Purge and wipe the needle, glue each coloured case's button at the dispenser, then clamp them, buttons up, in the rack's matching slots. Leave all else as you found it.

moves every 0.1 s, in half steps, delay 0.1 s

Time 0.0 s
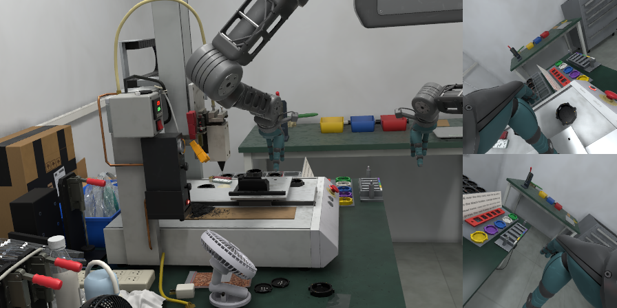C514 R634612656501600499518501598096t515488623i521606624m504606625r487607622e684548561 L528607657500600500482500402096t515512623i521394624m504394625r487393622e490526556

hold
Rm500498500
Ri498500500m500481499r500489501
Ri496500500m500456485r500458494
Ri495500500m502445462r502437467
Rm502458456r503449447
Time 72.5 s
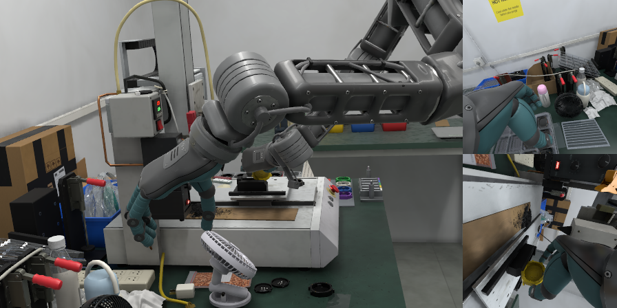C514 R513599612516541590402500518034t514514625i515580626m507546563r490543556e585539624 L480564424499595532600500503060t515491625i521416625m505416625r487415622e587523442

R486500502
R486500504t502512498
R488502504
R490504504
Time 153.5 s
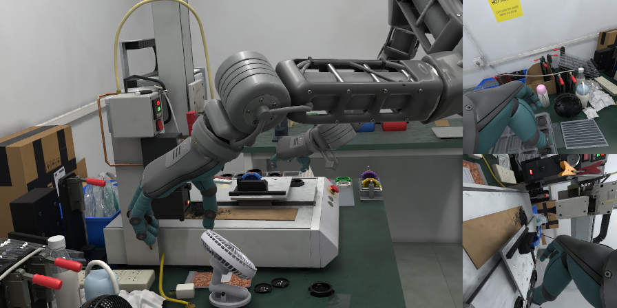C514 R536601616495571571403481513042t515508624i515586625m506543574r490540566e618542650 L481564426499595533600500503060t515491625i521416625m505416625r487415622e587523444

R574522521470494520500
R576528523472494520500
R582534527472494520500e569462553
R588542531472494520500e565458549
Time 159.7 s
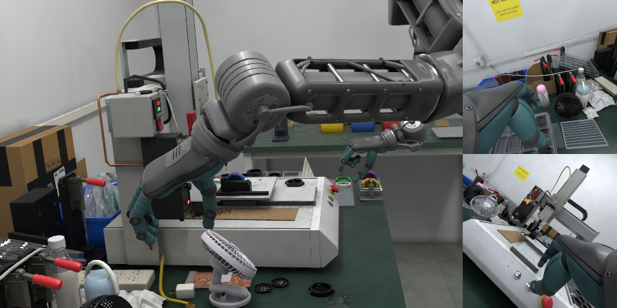C514 R575610630452587504413452489015t515525624i515568625m506543574r490540566e649509682 L481564426499595533600500503060t515491625i521416625m505416625r487415622e587523444

R454460486512464496500t500503500i500498500m500500501r500500501
R444464485512464494500t500505499i500497499m500501500r500501500
R432470483512464494500t500502500i500501500m500500501r500500501e466486516
R424476483514464494500t500501500i500497500r500500499
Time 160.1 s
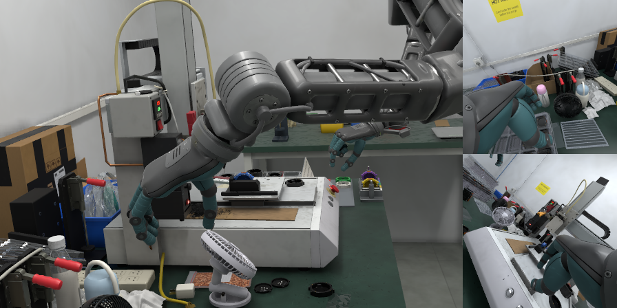C514 R565602627455589500417458463011t515528624i515565625m506544574r490540566e646505686 L481564426499595532600500503060t515491625i521416625m505416625r487415622e587523444

R418478481514464494500t500498501i500502501r500499500
R418478479512462494500t500503500i500497500m500500499r500500499
R416478481512462494500t500500501i500501500m500501500r500500501
R418480481512464494500
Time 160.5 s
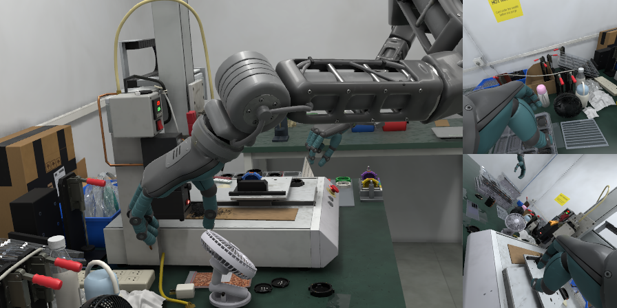C514 R549598623459591497428466439010t515528624i516564625m507543574r490540565e634505688 L481564426499595532600500503060t515491625i521416625m505416625r487415622e588523444

R416478479512464494500t500499500m500500501
R418480481514464494500
R418484485514464494500
R422490489514464494500
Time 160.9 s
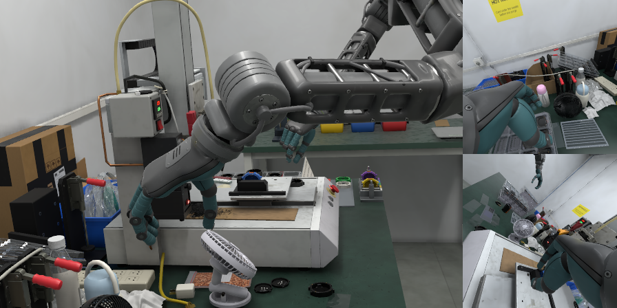C514 R532594619464593496446475420011t515528624i516565625m507544575r490540566e608496689 L481564426499595532600500503060t515491625i521416625m505416625r487415622e588523444

R424496491514464492500
R424500493514464492500
R424508495514464494500
R430512495514466494500e429510453
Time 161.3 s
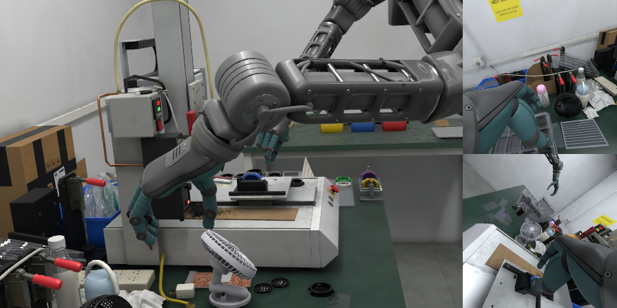C514 R516594617470595496467486407011t515528624i516565625m507543575r490540566e587491682 L481564426499595532600500503060t515491625i521416625m505416625r487415622e588523444

R444512497510472496500e452516461
R462508498506482496500
R482504500504492498500
hold
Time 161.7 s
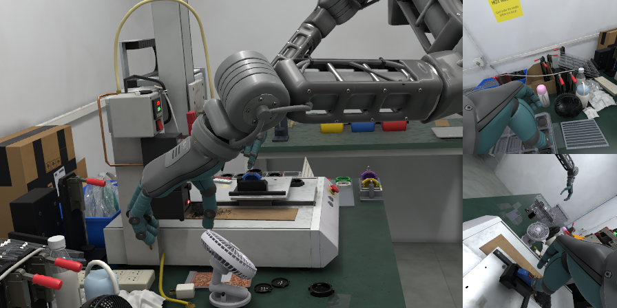C514 R506596617473596497484492402011t515528624i516565625m507543575r490540566e579493675 L481564426499595532600500503060t515491625i521416625m505416625r487415622e588523444

hold
hold
hold
R496508502
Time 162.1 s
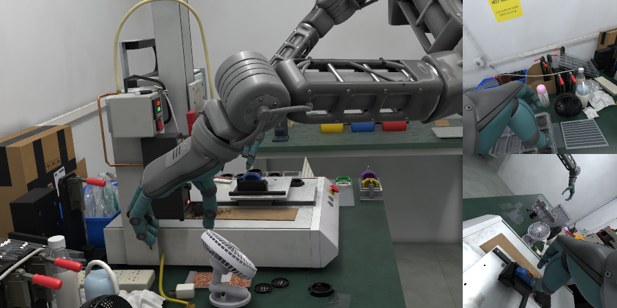C514 R505596617473596498484493402011t515528624i516565625m507543575r490540566e579493675 L481564426499595532600500503060t515491625i521416625m505416625r487415622e588523444

R494518502
R494526502
R496528502
R498522502
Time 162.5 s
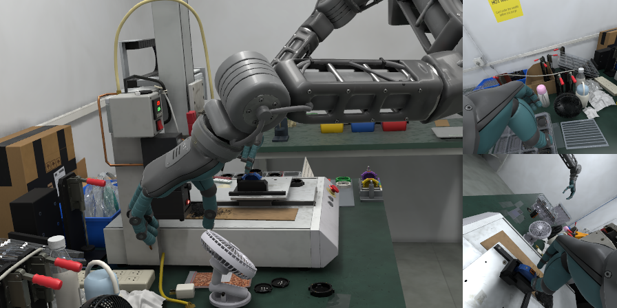C514 R504600617473596498484493402011t515528624i516565625m507543575r490540566e578497673 L481564426499595532600500503060t515491625i521416625m505416625r487415622e588523444

R500516500
hold
hold
hold
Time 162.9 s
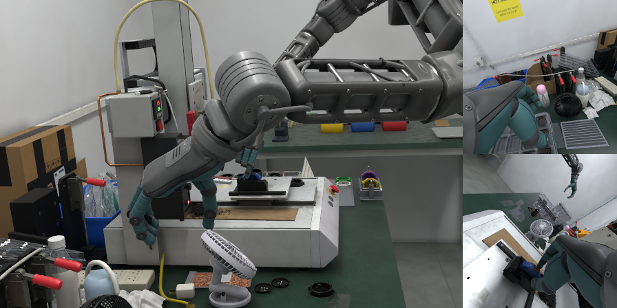C514 R504602617473596498484493402011t515528624i516565625m507543575r490540566e579498673 L481564426499595532600500503060t515491625i521416625m505416625r487415622e588523444

hold
Rt500505500i500496500
hold
Rt500505500i500496500
Rt500504500i500495500
Rt499504500
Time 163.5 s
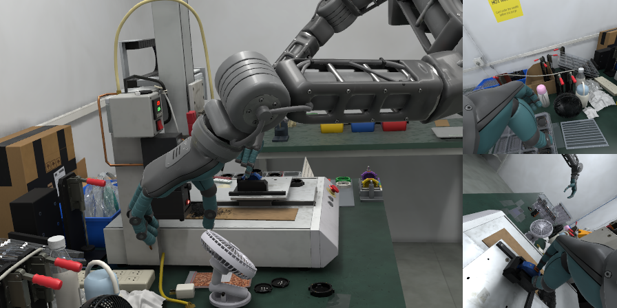C514 R504602617473596498484493402004t515533624i516561625m507543575r490540566e579498673 L481564426499595532600500503060t515491625i521416625m505416625r487415622e588523444

Rt500504500i501495500
Rt500502499i500497499r500500499
Rt501505498i501494498m500500497r500500497
R500494500
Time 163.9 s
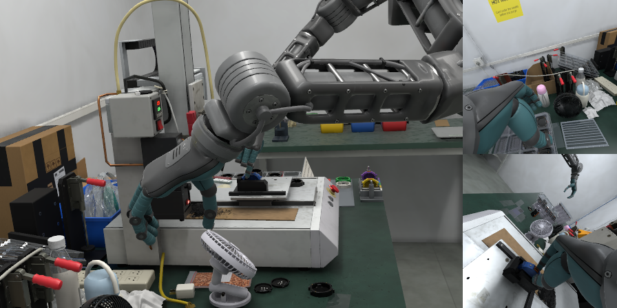C514 R504602617473596498484493402002t515534625i516559626m507543575r490540566e579498673 L481564426499595532600500503060t515491625i521416625m505416625r487415622e588523444

R500484500t501507498i501494498m500500497r500500497
R500470500m500500497r500500497
R500462500m500500497r500500497
R506460504500498500500m500500497
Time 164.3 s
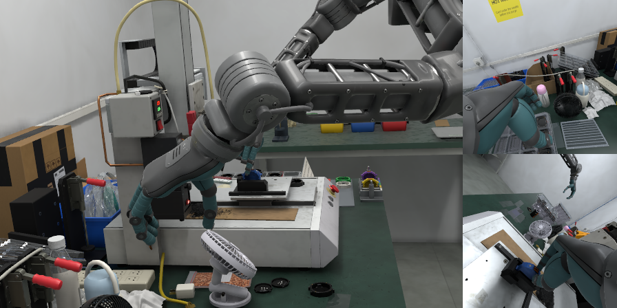C514 R504598617473596498484493402002t515534624i516558625m507544570r490540562e578494675 L481564426499595532600500503060t515491625i521416625m505416625r487415622e588523444

R520466512m500500497r500501498
R544478528500496500500
R570490543500492500500
R587498553500490500500
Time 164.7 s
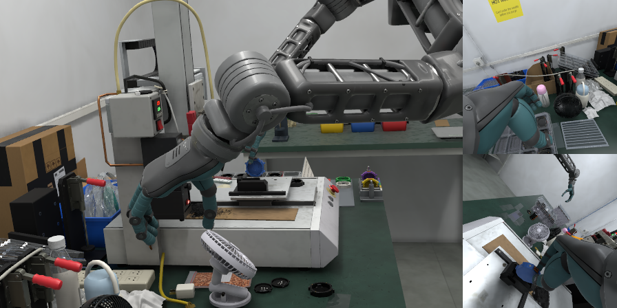C514 R510592621473596497486493401002t515534624i516558625m507544567r490541560e585489681 L481564426499595533600500503060t515491625i521416625m505416625r487415622e588523444

R593502555498490500500
R581502547498492500500
R560502535
R534500522500496498500
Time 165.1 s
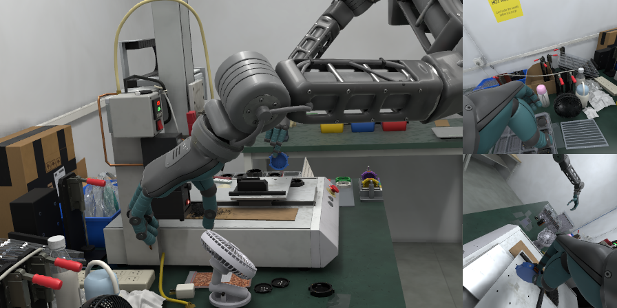C514 R528592631473596495492493401002t515534624i516558625m507544567r490541559e600487689 L481564426499595533600500503060t515491625i521416625m505416625r487415622e587523444

hold
hold
hold
hold
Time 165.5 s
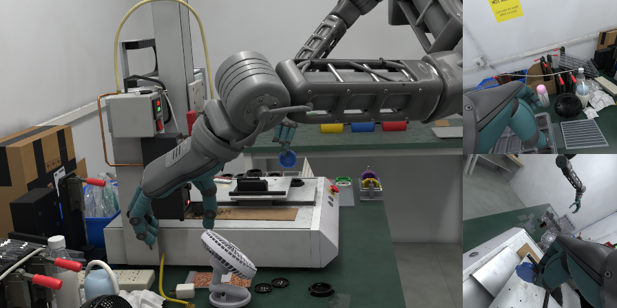C514 R531592633474596495493493400002t515534624i516558625m507544567r490541559e601487689 L481564426499595532600500503060t515491625i521416625m505416625r487415622e588523444

B501498499
B503490497
B506479493
B510466489
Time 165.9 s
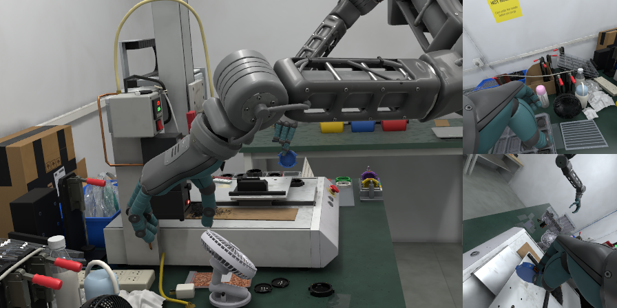C514 R532592637474596495493493401002t515534624i516558625m507544567r490541559e603487693 L480563430500595532600500502060t515491625i521416625m505416625r487415622e587523448

B513456485
B516447482
R502500502 B519441480
B522437478
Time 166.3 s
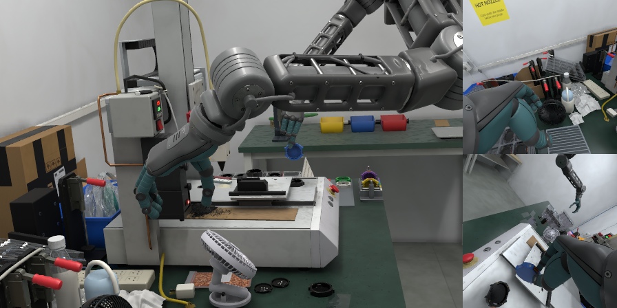C514 R540592662473596496488493401002t515534624i516558625m507544567r490541559e613487714 L478564458501595532600500498060t515491625i521416625m505416625r487415622e586523470

B523435477
B524435477
B524437478
B524441480
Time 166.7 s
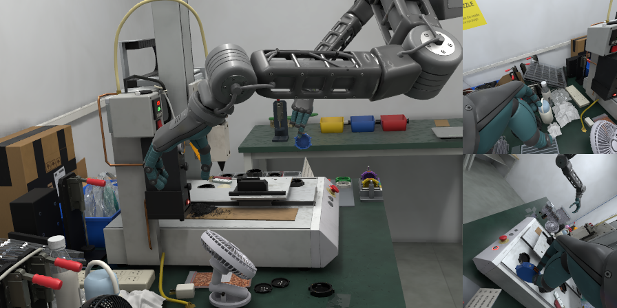C514 R550592695473596498481493402002t515534624i516558625m507544567r490541559e627487742 L476564495503595532600500491060t515491625i521416625m505416625r487415622e584523500

B522447481
B520455484
B517465487
B512475491
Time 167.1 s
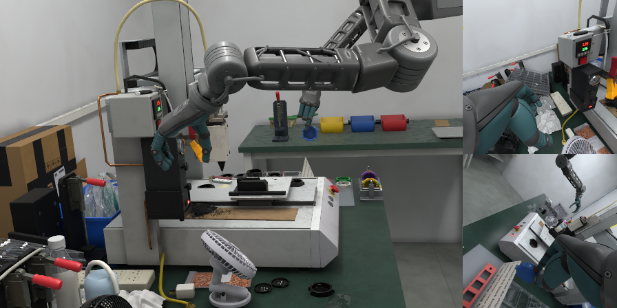C514 R558592719473596499477493403002t515534624i516558625m507544567r490541559e637487762 L474564523505595532599500486060t515491625i521416625m505416625r487415622e582523522

B506486495
hold
hold
hold
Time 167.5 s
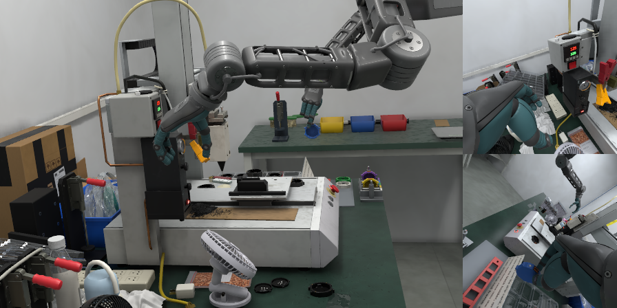C514 R560592722473596499476493403002t515534624i516558625m507544567r490541559e639487766 L474564527505595532599500486060t515491625i521416625m505416625r487415622e582523526

hold
hold
hold
hold
R526514502500498498500
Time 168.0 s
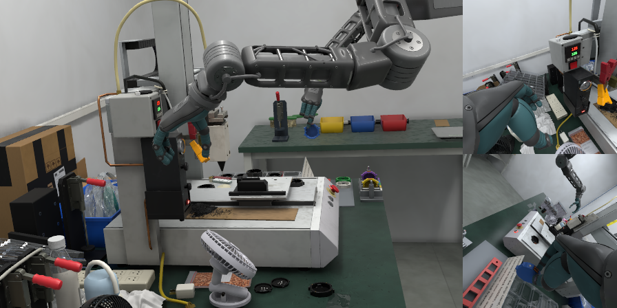C514 R560592722473596500476493403002t515534624i516558625m507544567r490541559e639487766 L474564527505595532599500486060t515491625i521416625m505416625r487415622e582523526

R552532503500498496500
R580548505498496492500
R590554507498496492500
R596558509498496492500
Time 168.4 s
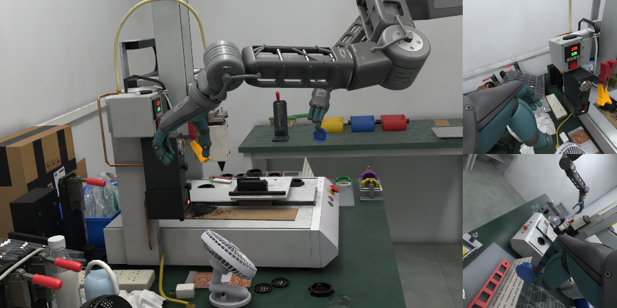C514 R571599723477597498478493403002t515534624i516558625m507544567r490541559e646490766 L474564527505595532599500486060t515491625i521416625m505416625r487415622e582523526

R598558507498496490500
R596558507498494490500
R594558507498494490500
R588562505498496492500
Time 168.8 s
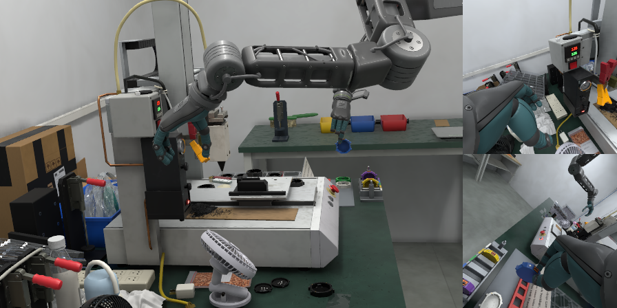C514 R592611724483598496481493402002t515534624i516558625m507544567r490541559e654495765 L474564527505595532599500486060t515491625i521416625m505416625r487415622e582523526

R576564503500496492500
R558570499
R542572498500498496500
R526560496
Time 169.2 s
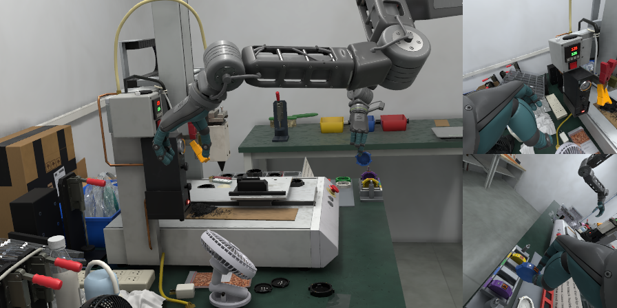C514 R606625725488599495483493402002t515534624i516558625m507544567r490541559e657503761 L474564528505595532599500486060t515491625i521416625m505416625r487415622e582523526

R514542498
R506520500500500500500
hold
hold
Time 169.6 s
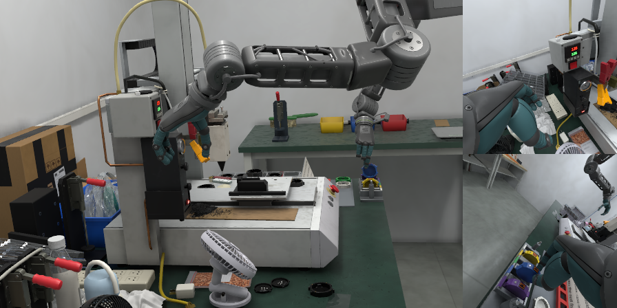C514 R610632724489599495483493402002t515534624i516558625m507544567r490541559e656507759 L474564527505595532599500486060t515491625i521416625m505416625r487415622e582523526

R498500500
Rt502507499m500500499r500501499
hold
hold
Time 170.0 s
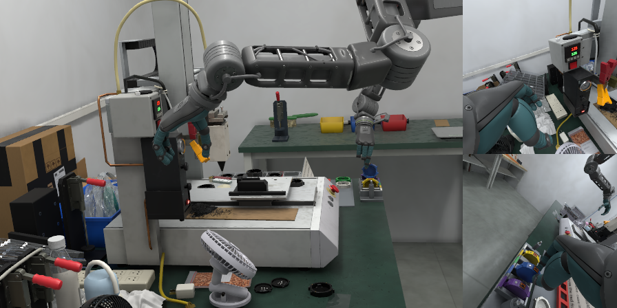C514 R609632724489599495483493402002t516534625i516558625m507544567r490542559e656507759 L474564527505595532599500486060t515491625i521416625m505416625r487415622e582523526

hold
hold
R500504498
R498508496
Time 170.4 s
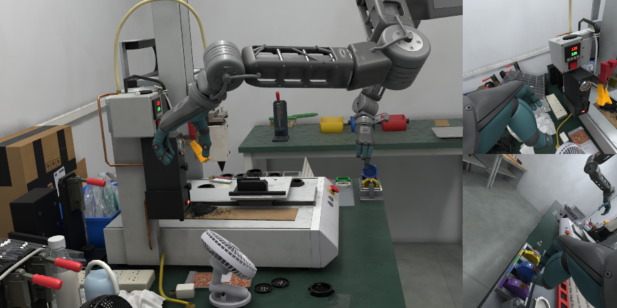C514 R609633724488599495483493402001t516535625i516558625m507544566r490542559e656508759 L474564527505595532599500486060t515491625i521416625m505416625r487415622e582523526

R498510494
R498510494
R500512496
R500512496
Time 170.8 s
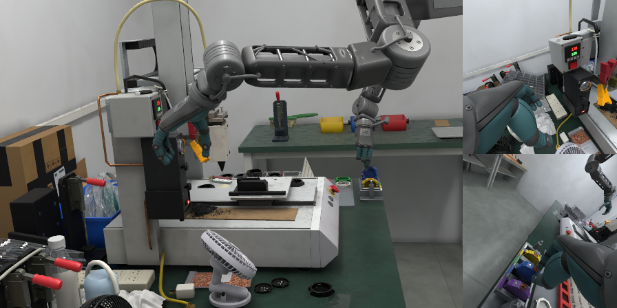C514 R609635723489599495483493402001t516535625i516558625m507544566r490542559e655510758 L474564527505595532599500486060t515491625i521416625m505416625r487415622e582523526

R500510496
R500500500
R502498500
hold
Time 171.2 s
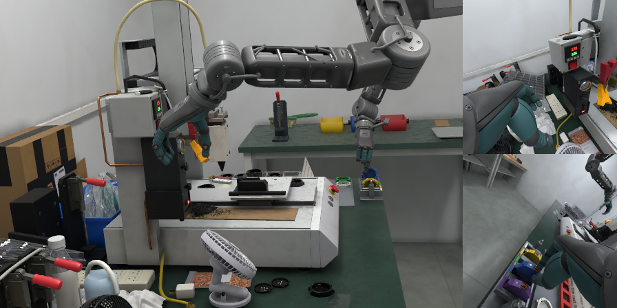C514 R609635723488599495483493402001t516535625i516558625m507544566r490542559e655510758 L474564527505595532599500486060t515491625i521416625m505416625r487415622e582523526

Rt500507498i501495499
hold
hold
R500494500
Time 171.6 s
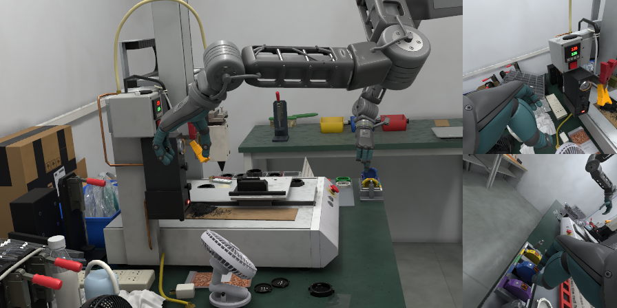C514 R609635723489599495483493402001t516535625i516559626m507544566r490542559e655510758 L474564527505595532599500486060t515491625i521416625m505416625r487415622e582523526

R500488500
R500484500
R500488500
R500494500
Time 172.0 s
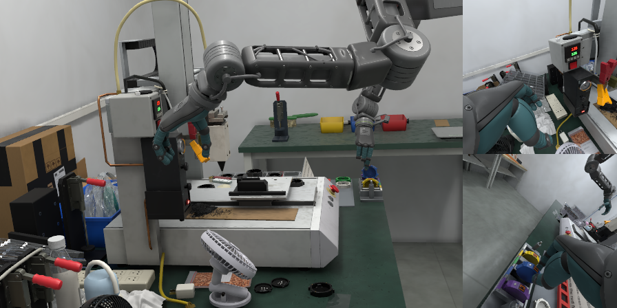C514 R609633723488599495483493402001t516535625i516559626m507544566r490542559e656508759 L474564527505595532599500486060t515491625i521416625m505416625r487415622e582523526

R500498500
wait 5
R500502502500498500500
R502506504498496502500
R502508506498494502500
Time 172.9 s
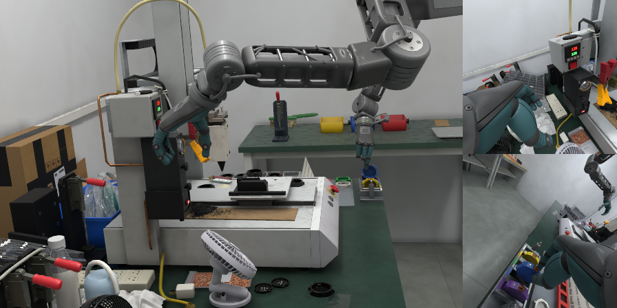C514 R609633723488599495484493402001t516535625i516559626m507544566r490542559e656508759 L474564527505595532599500486060t515491625i521416625m505416625r487415622e582523526

R500510502
R498510498
R500510494
R500510494
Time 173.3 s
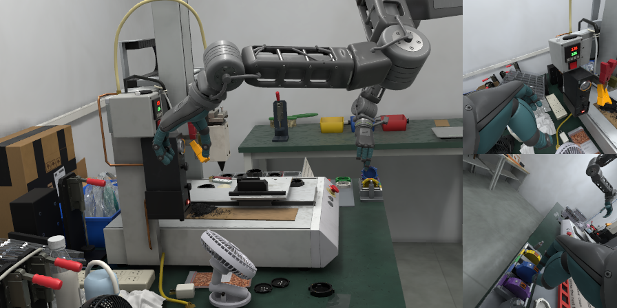C514 R609635723488599494486492401001t516535625i516559626m507544566r490542559e655510758 L474564527505595532599500486060t515491625i521416625m505416625r487415622e582523526

R498512498
R498512500
R500512502
R498510504500500502500
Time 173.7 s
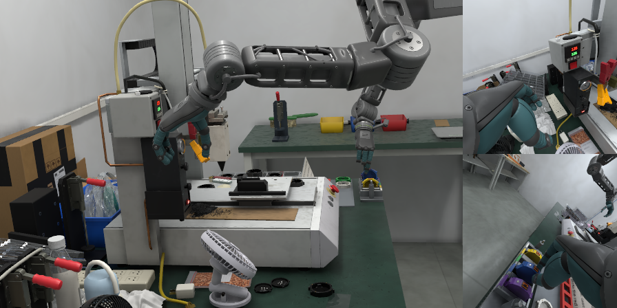C514 R609637723488599494486492401001t516535625i516559626m507544566r490542559e654512757 L474564527505595532599500486060t515491625i521416625m505416625r487415622e582523526

R496508504500500504500
R498508500500500508500
R502508498502500512500
R508508498502500514500
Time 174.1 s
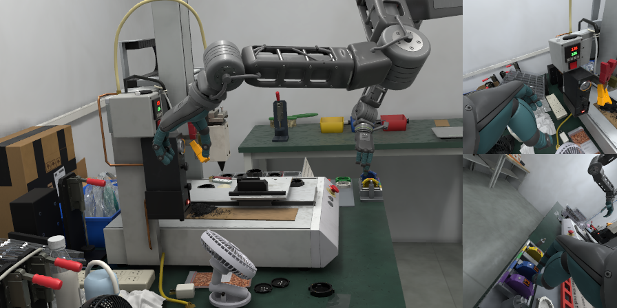C514 R608639723484599494486491401001t516535625i516559626m507544566r490542559e655514755 L474564527505595532599500486060t515491625i521416625m505416625r487415622e582523526

R510508498502500516500
R508508500502500514500
R506506500502500508500
hold
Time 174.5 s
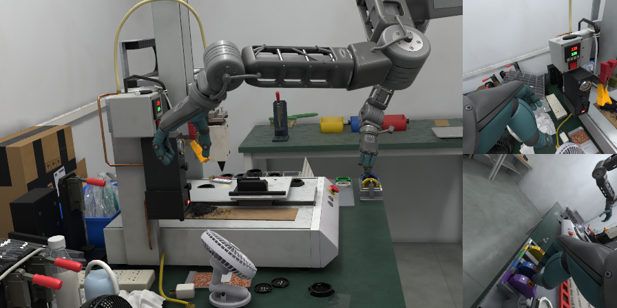C514 R610641723475597495487492401001t516535625i516559626m507544566r490542559e660515754 L474564527505595532599500486060t515491625i521416625m505416625r487415622e582523526

hold
hold
hold
Rt500506498
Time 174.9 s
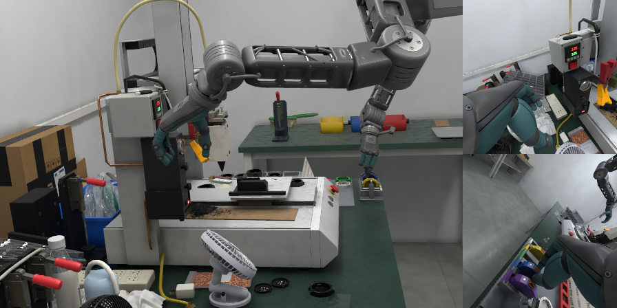C514 R610641723474597496487492401001t516535625i516559626m507544566r490542559e660515754 L474564527505595532599500486060t515491625i521416625m505416625r487415622e582523526

Rt500502499i500497499
Rt500499500i500501500
Rt500497500i500503500
Rt500496500i500504500
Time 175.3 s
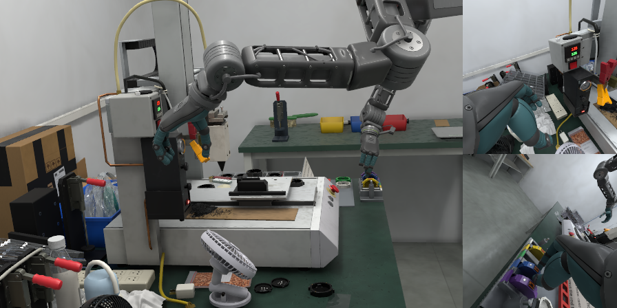C514 R610641723474597496487492401003t516534625i516561626m507544566r490542559e660515754 L474564527505595532599500486060t515491625i521416625m505416625r487415622e582523526

hold
hold
hold
Rt501496501
R500494502
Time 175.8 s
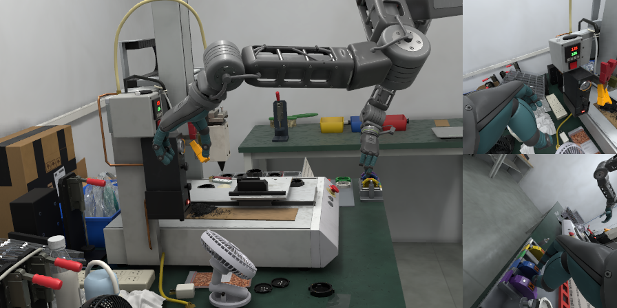C514 R610641723474597496487492401005t516533624i516563626m507544566r490542559e660515754 L474564527505595532599500486060t515491625i521416625m505416625r487415622e582523526

R500486502t501495501
R500478504
R500472502t500496501
R498474500t500498500
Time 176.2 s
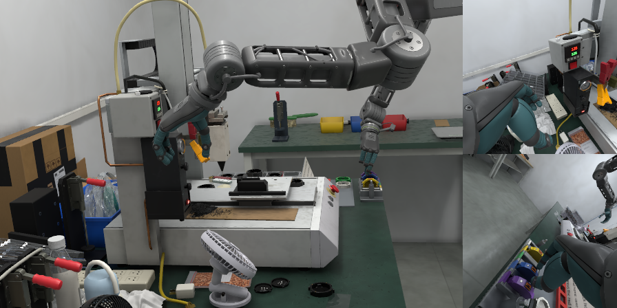C514 R610637723474597496487493401010t516529625i516563626m507544566r490542559e662512756 L474564527505595532599500486060t515491625i521416625m505416625r487415622e582523526

R500482500t499501500m500500502r500499502
R500490498t499503499m500501503r500499505
Ri500499500m500501504r500499505
Rm499501504r500499505
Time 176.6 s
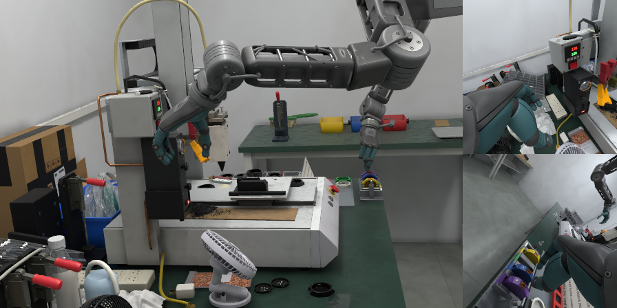C514 R610634723474597496487492401008t516530624i516563626m507544569r490541563e663510757 L474564527505595532599500486060t515491625i521416625m505416625r487415622e582523526

Rm499500502
Rm500500502
Rm500500502
Rt499498500i499502499
R496492502500508498500t499486500i499514499
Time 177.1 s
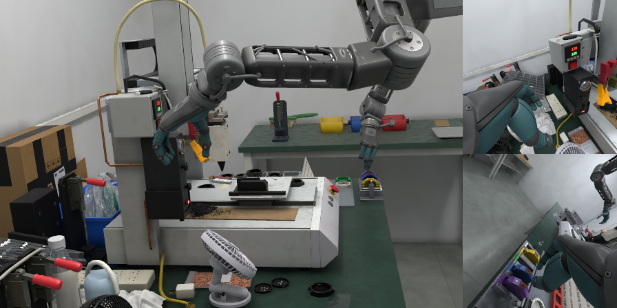C514 R610634723474597496487492401008t515531624i516563626m506545573r490540566e663510757 L474564527505595532599500486060t515491625i521416625m505416625r487415622e582523526

R492480504500516494500t499477500i499523500m500499501
R488474506498524490500t500481500
R484474508494530488500m500499501
R486480508492534486500
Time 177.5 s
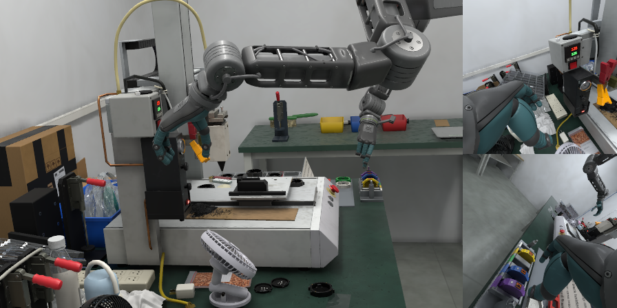C514 R608630724480598498472492404040t515510624i515585626m506544574r490540566e664507759 L474564527505595532599500486060t515491625i521416625m505416625r487415622e582523526

R484486510490536486500
R484492510490534488500
R484494510490534488500
R484496510488534488500
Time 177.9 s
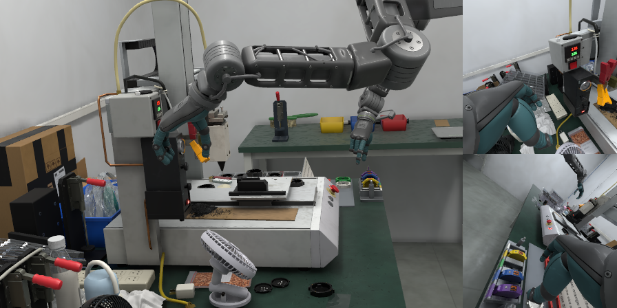C514 R605628726488599495448489415041t515509624i515585626m506543574r490540566e665506759 L474564527505595532599500486060t515491625i521416625m505416625r487415622e582523526

R482498510488534488500
R482500510488534488500
R484500510488534488500
R484500512488536488500
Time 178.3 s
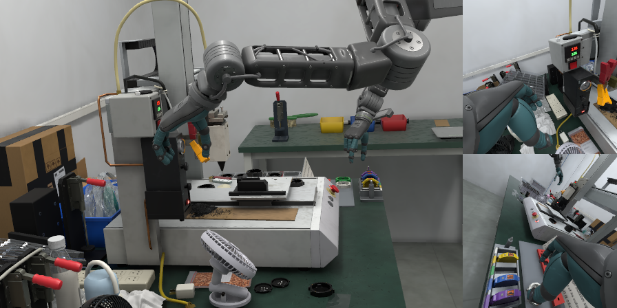C514 R602627728494599488428488432041t515509624i515585626m506543574r490540566e665506759 L474564527505595532599500486060t515491625i521416625m505416625r487415622e582523526

R484498510490536490500
R484500510490534490500
R486500510488534488500
R482502512488534488500
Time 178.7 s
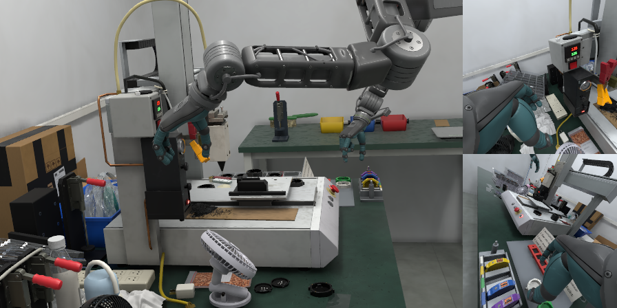C514 R599627730498598481413489453041t515509624i515585626m506543574r490540566e665507758 L474564527505595532599500486060t515491625i521416625m505416625r487415622e582523526

R482502512488534490500
R486506510488534490500
R488508510488534490500
R486510510488532490500
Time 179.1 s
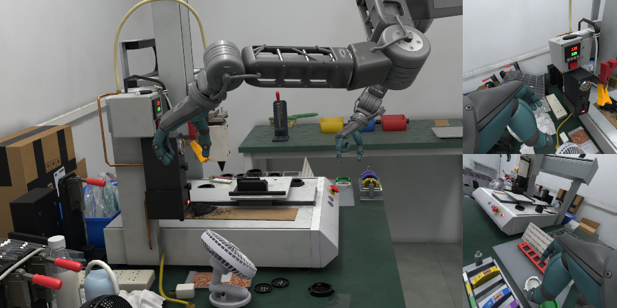C514 R596628732500596472403493476041t515509624i515585626m506543574r490540566e665509757 L474564527505595532599500486060t515491625i521416625m505416625r487415622e582523526

R484512510488532490500
R488520508488532490500
R490528508490532492500
R490544508490530494500
